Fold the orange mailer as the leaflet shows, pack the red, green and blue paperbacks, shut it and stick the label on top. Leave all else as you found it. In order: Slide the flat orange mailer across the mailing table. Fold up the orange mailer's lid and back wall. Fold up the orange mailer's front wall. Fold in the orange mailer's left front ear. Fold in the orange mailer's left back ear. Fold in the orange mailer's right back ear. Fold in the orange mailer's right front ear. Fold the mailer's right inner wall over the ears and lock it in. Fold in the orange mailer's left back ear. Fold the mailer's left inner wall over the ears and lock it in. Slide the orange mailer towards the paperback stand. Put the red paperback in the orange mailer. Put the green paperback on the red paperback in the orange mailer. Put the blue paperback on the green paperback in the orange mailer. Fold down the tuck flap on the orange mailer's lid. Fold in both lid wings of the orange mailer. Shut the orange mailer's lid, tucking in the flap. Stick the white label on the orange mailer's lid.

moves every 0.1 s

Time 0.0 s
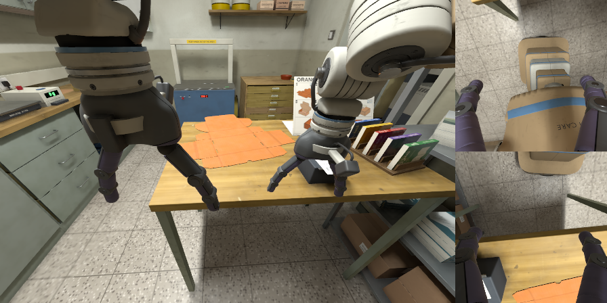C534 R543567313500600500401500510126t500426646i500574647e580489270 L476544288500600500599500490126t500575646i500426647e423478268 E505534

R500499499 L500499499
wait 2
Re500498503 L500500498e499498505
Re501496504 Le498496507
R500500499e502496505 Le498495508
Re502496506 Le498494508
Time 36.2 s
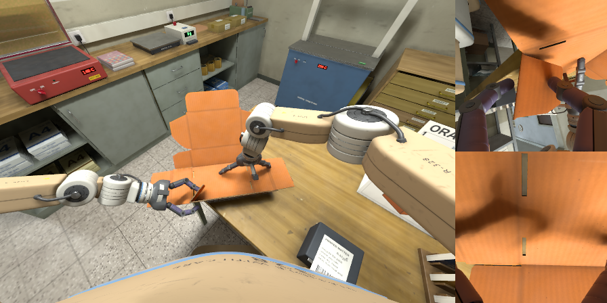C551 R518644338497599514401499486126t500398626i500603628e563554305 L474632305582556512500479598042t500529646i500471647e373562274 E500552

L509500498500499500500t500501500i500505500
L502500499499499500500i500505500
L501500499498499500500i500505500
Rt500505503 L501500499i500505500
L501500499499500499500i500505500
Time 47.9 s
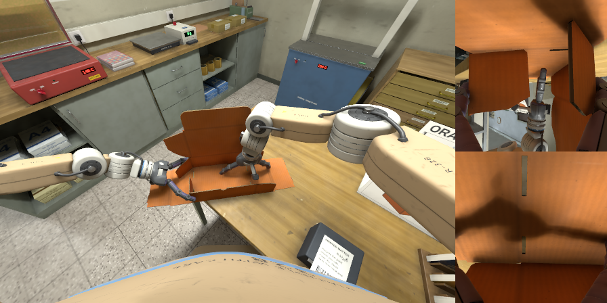C551 R518642338497599514401499486126t500403630i500596633e564553305 L468631323584553511487500599126t500583640i500418640e378562279 E500552

R522470497502489500500t500511510i500489507e531476505 Lt500486506i500527509
R531470495503484501500t500510508i500491506e542474504 L506501503500502500500t500485506i500528509e507499508
R534472495503482501500t500511507i500489507 L515501513500504500500t500483507i500530509e519500521
R533473497503482502500t500513507i500487507 L521502519500506501500t500482507i500531509e527502526
R532473498502483502500i500487505 L523502521500507501500t500481507i500533508
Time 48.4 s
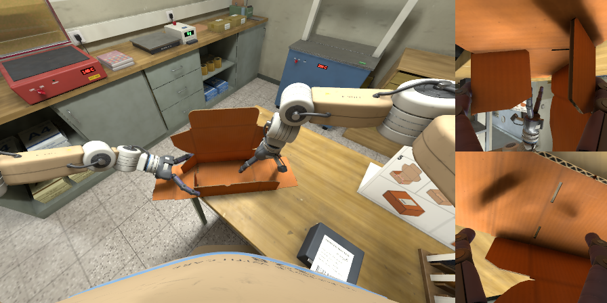C551 R533626336491598518409499459126t500421643i500578644e586542305 L473630329585553506492500600126t500583640i500421642e383561286 E500552

R532473497502483501500t500508503i500488502 L524502521500507500500t500479508i500535509
R532474496503483501500t500506501i500488501 L524503520500507500500t500478508i500537509
R525479497503486501500t500505500i500488500 L524503520500507501500t500478508i500539509
R512490498t500506500i500488500 L524503520500507501500t500476508i500540509
Rt500510500i500488500 L519504516500505501500i500542508
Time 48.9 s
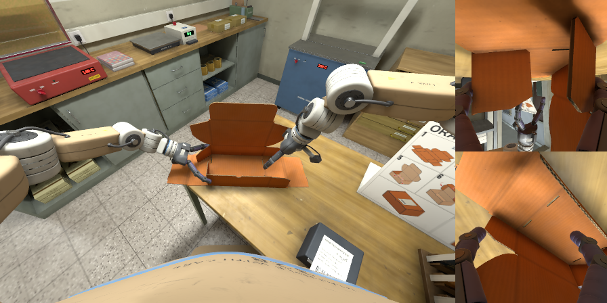C551 R545616335485597520422500438111t500432646i500559647e602535299 L485629340585552495506500600126t500582641i500422642e402561298 E500552

Rt500510500i500488500 L509504507t500482506i500532508
Rt500509500i500488500 Lt500490504i500520507
Rt500508500i500488500 Lt500495502i500513505
Rt500507500i500488500 Lt500498502i500508504
Rt500508500i500488500 Lt500491504i500517506
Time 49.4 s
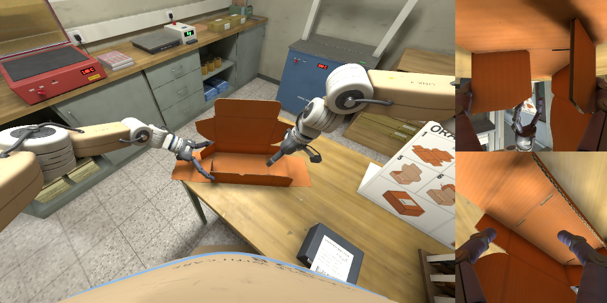C551 R545616335485597519421500438079t500446646i500542647e602535299 L487630342585553493508500600126t500584640i500420642e407561300 E500552

Rt500509500i500489500 Lt500482507i500530508
Rt500509500i500495500 Lt500478508i500536509
R501499498t500509500i500496500 Lt500473509i500545508
Rt500509500 Lt500469509i500552507
Rt500511500 Lt500473508i500548507
